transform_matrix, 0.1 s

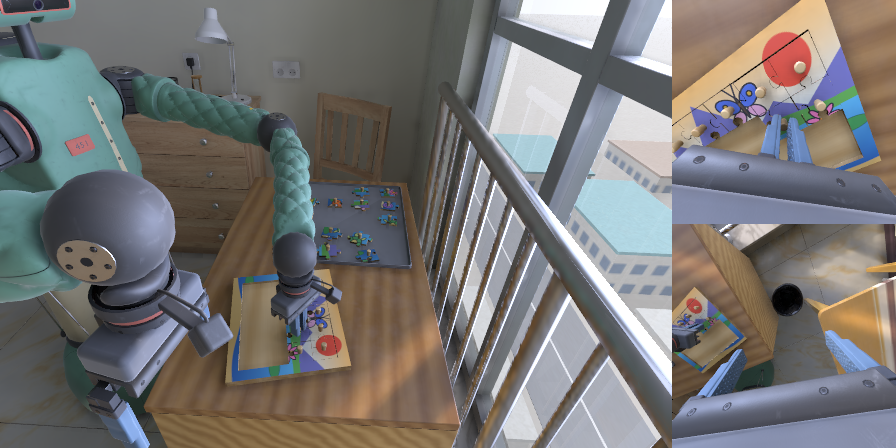R 827 -595 325, 0 0 -100, 0 -100 0, 110. L 836 -256 35, 0 -1 -100, -34 -94 1, 10. Base. Camera 1053 -779 702, -21 80 -56, 96 26 2
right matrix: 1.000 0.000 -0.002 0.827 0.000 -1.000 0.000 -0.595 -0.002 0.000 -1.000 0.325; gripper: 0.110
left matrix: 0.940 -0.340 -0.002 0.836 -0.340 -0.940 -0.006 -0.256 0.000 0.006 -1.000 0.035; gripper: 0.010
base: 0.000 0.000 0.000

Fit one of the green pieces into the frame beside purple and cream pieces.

right matrix: 1.000 0.000 -0.001 0.828 0.000 -1.000 0.000 -0.595 -0.001 0.000 -1.000 0.325
left matrix: 0.940 -0.340 -0.002 0.838 -0.340 -0.940 -0.007 -0.256 0.000 0.007 -1.000 0.034; gripper: 0.025
